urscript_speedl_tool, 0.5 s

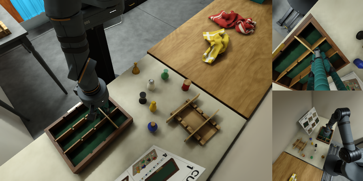R -166 641 294, 0 100 0, 71 0 71, 25. Base. Camera 672, -3 84 54, 100 3 0

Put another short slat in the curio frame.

speedl(in_tool([-0.002, 0.002, -0.037, 0.00, 0.00, -0.01]), a=5)
rq_move(197)
set_base([0.000, 0.000, 0.000])
